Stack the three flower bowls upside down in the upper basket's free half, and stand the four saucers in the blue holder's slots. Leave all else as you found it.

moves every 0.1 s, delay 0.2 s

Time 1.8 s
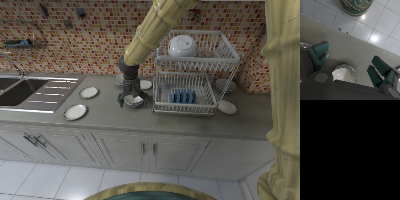C542 R476617372500600500400500498112e540475314

hold
R505500499
R512501499500499500495
R526501498500498500500
R540501497500497500495
R550501496500497499500
R554502495501497499496e537494493
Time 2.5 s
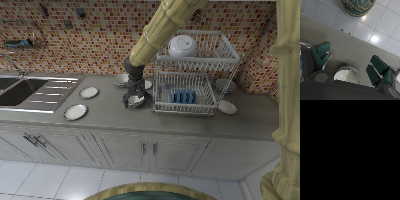C542 R489618371500600500400500495102e547473313

R555502495501497499500
R555502495500496499496
R555502496500496499500
R554502496500497499496
R555503495500497499500e538499488
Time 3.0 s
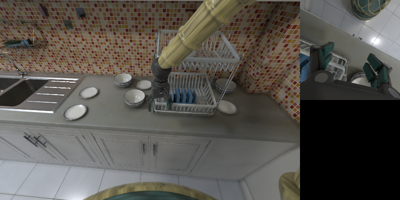C542 R516619369501600502401501489093e567471308

R555502496500497498496e538500487
R555502496501496498500e537501486
R555502496501496499496
R555502496500497499500
R555502496500497498496
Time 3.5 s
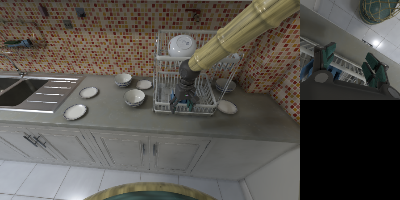C542 R546620367501600502402502483080e590471301

R554502496500496498500e535504482
R554501496501496498495e538506481
R556502496501497499500e537507480
R556502496500497499496e534508480
R555502497500497498500e533510479
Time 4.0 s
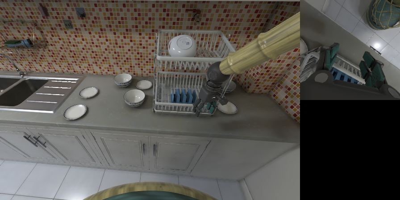C542 R575622364502600503403503476071e610474291

R555501497501497498496e533510478
R556502496501496498500e532511477
R556501497500496498496e530512477
R554502499500496498500e528514480
R551501503500496498496
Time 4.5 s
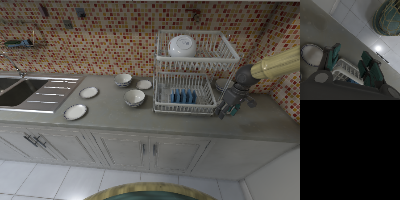C542 R608623362504600504405505469058e629481278

R545501511501494498500
R538501521501492498500
R529501533501489497497e515519511
R521500544502487497494e511521521
R515500551502486497500e506521528
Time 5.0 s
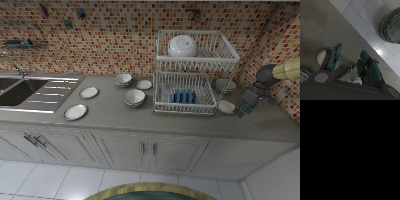C542 R628624370505600506410507457050e642491276

R512500554502485497497e503521532
R511500555503485497500e502522532
R512499556503485497496e501523533
R512500556503485497500e499523533
R511500556503484497500e497524533
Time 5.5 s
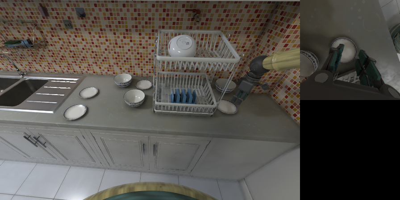C542 R635624398507599510425512435040e644503292

R511500556503484497497e495525533
R511499555503485497495e493525533
R510499553503486497500e492524532
R508499548503487497500e492523529
R507499537502489498500
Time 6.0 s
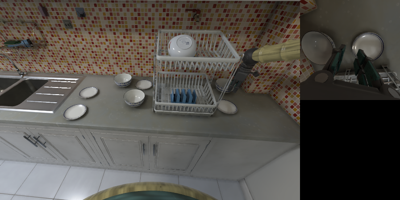C542 R641625427508598515447517417035e641516310

R505499527502492498500
R502498518502495499500
R500498510
R499499504501499499500
hold
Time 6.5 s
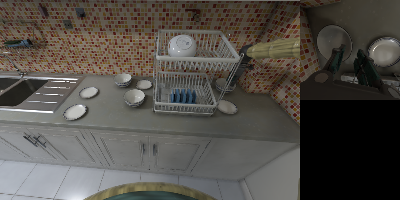C542 R644625440508598518459520411035e639524318

hold
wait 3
R499498500
hold
hold
hold
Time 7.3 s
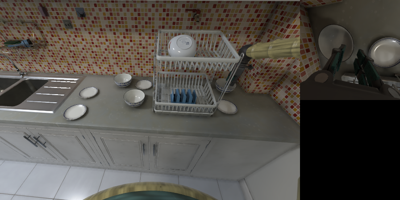C542 R644624441509598519459521411035e638523318

R499504500
R498510500
R498518500
R498523501
R498525501
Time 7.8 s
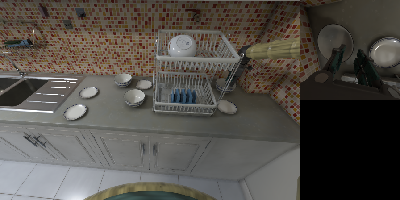C542 R644628441509598519459521411035e638525319

R499521502
R500516501
R500511501e503509502
Re503506501
hold
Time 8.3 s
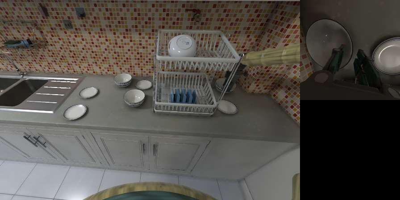C542 R644639442509598519459521411035e638530323

R499499500
R499499500500500500465
R499499500
hold
hold
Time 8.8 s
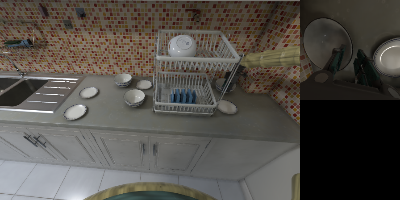C542 R644640442509598519459521411019e638531323

hold
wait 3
R499491500
R499482500
R499468500
R499457498
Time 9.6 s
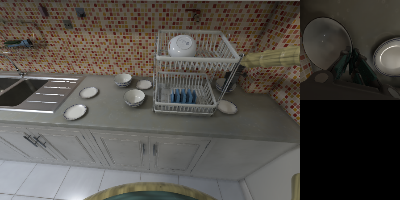C542 R643637442508598518459520411007e638529322

R498454495501501500500
R497460489501502499500
R495474476501505499500e507477476
R493486463501509500500
R492495452500511500500
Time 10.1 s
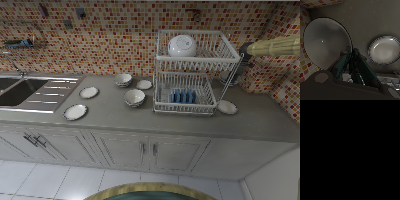C542 R643618437510598518456521413007e639518313

R490499447500512500500
R489501445500513500500e506474465
R489501444500513500500e505476465
R490501444500512500500e501475467
R489502445500512500500e498475469
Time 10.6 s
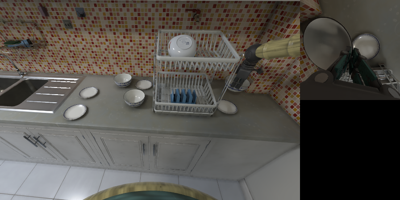C542 R639617412513598517439521424007e643503295

R488501446499513500500e494475472
R486501448499513500500e490475474
R482500451500512499500e486474478
R477499454500511499500
R470498459499511500500
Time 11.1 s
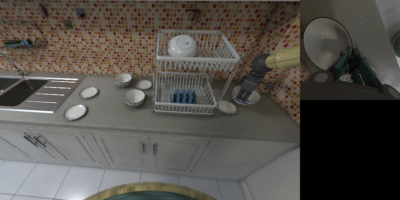C542 R633619384516598513423521440007e639490279

R465497465499511500500
R459497470500511499500e468475499
R454496475500510499500
R450495479500508500500
R448495482500508500500e462480509
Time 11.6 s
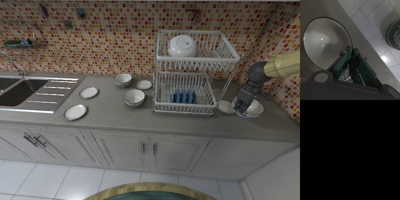C542 R613618363519598509411521459007e624476277

R448496484500507500500e461482511
R448497487500506500500e460484513
R446497489500506500500e460486513
R446497491500505499500e459489514
R446497493500504499500
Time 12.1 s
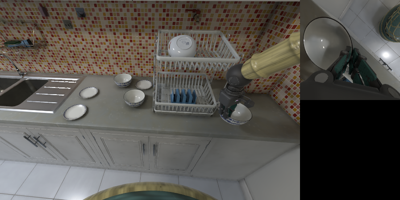C542 R588617356519598507407521470007e604467282

R449497496500503500500
R467498498
hold
R499500500
hold
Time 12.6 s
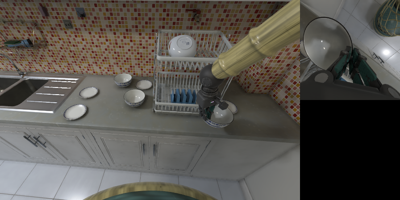C542 R566616353520598505405521475007e589463287

hold
hold
R499499501
R499499501
hold
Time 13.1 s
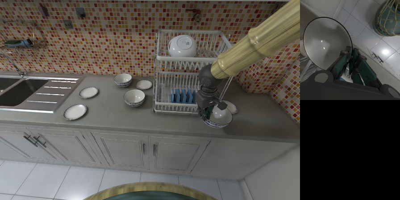C542 R565616353520598505405520475007e589464287

hold
hold
hold
R477499500500501499500e483499507
R454498500500502499500e467497513
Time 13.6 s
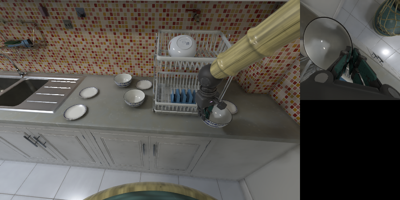C542 R565616353520598505405520475007e589464287

R443498502e458497516
R443498503501501499500e461499515
R446499504e462501515
R446499505e462503514
R444499505e463504513
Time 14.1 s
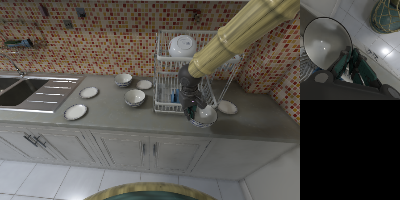C542 R538616354521598505405522477007e570463295

R443499506e463505512
R445499505e463506512
R445499505e463507511
R444499506500500500500e463507510
R444499506
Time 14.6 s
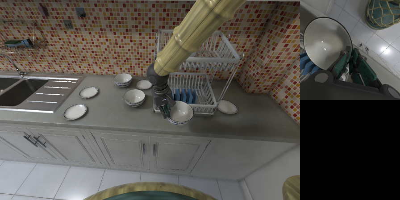C542 R509616357521598505405521477007e551466302

R444499506
R445499505
R446499506e467512509
R448498509
R455499515501499500500
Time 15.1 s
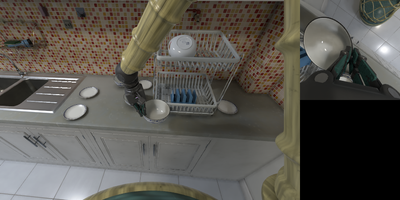C542 R482616360521598505405521477007e531471307

R463499522501498500500
R475499532500497500500
R485498542500495500500e498519525
R494499550501494500500e504521528
R499499554501494499500
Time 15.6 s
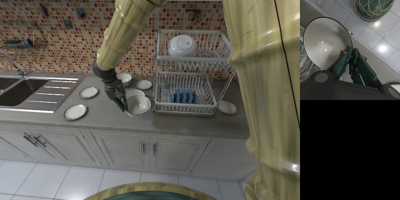C542 R461616374520598505406521472007e523481316

R501498555501494499500
R501498554501494499500
R501499550501494500500
R501498544501495500500e505522521
R501498533501496499500e504518516
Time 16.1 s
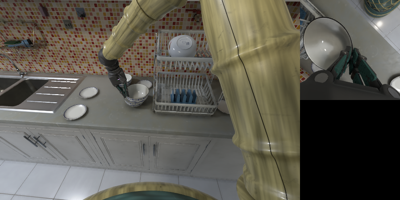C542 R461616400520598507410521463007e524493330

R501498523e501512510
R501498513e499506504
R500498506501499500500e499502501
R500499502e498500499
Re498499499
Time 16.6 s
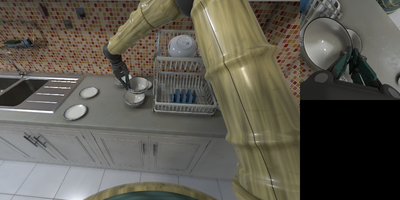C542 R461615414519598509411521459007e526500336

hold
hold
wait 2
R501499499
R502499499
hold
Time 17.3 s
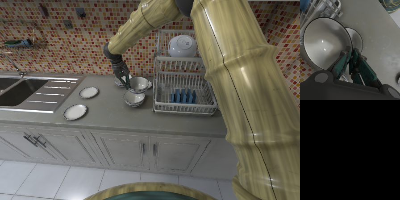C542 R461615414519598509412521458007e526500336

hold
hold
R495503497500500498500
R489509495
R484516494500500498500
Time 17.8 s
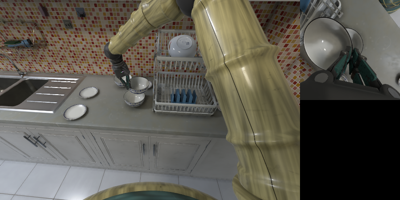C542 R461616414519598509412521458007e525500336

R482521494500500497500
R487524495
R494525497500500499500
R499521499
R501518500
